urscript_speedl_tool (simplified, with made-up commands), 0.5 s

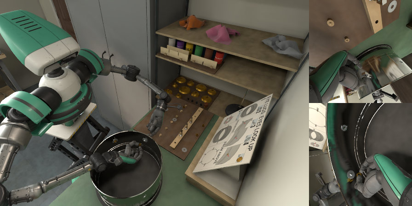R -74 728 480, 48 1 88, 52 80 -29, 3, tips 19 33 107, 19 57 108, 6 45 63, -10 43 56, -22 42 51. L -15 729 562, -46 -12 -88, 4 -99 11, 17, tips 15 -24 124, 15 -69 125, 7 -43 74, -10 -41 66, -21 -39 59. Base. Camera 833, 0 68 73, 100 0 0

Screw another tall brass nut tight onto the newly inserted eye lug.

right: speedl(in_tool([0.000, 0.001, 0.001, 0.00, 0.00, 0.00]), a=5)
right: rq_move(255)
right: set_thumb([0.000, 0.000, 0.000])
right: set_index([0.000, 0.000, 0.000])
right: set_middle([0.000, 0.000, 0.000])
right: set_ring([0.000, 0.000, 0.000])
right: set_little([0.000, 0.000, 0.000])
left: speedl(in_tool([-0.008, -0.008, 0.039, -0.19, 0.21, 0.27]), a=5)
left: rq_move(226)
left: set_thumb([0.001, -0.005, 0.000])
left: set_index([0.001, 0.005, -0.001])
left: set_middle([0.000, -0.002, 0.001])
left: set_ring([-0.002, 0.002, 0.000])
left: set_little([0.000, 0.002, 0.000])
set_base([0.000, 0.000, 0.000])
